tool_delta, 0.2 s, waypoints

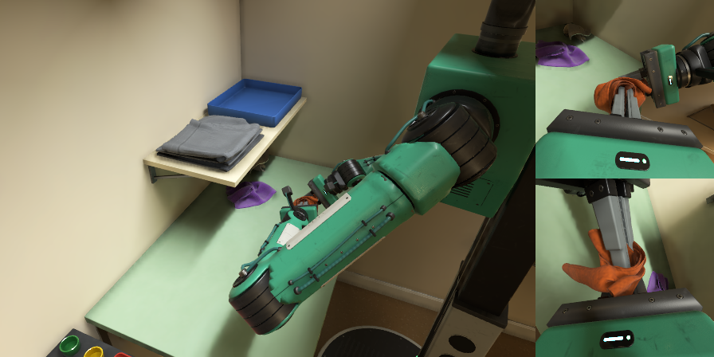R 129 762 942, -74 67 -4, -62 -66 43, 22. L 134 729 912, 26 34 90, 95 -25 -17, 3. Base. Camera 953, 1 56 83, 100 -2 0

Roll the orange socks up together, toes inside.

R500499500499500499496 L500500501500500500501 B500500500
